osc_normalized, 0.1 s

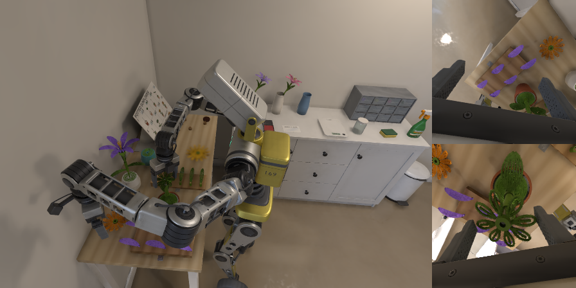R 357 158 238, 6 11 -99, -56 -82 -12, 86. L 440 440 350, 0 0 -100, 64 -76 0, 110. Base. Camera 25 753 1031, 15 -73 -66, -97 -23 4

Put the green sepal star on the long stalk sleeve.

[0.000, -0.001, -0.007, 0.014, -0.014, 0.000, -0.55, 0.000, 0.000, 0.000, 0.000, 0.000, 0.000, -1.00, 0.000, 0.000, 0.000]
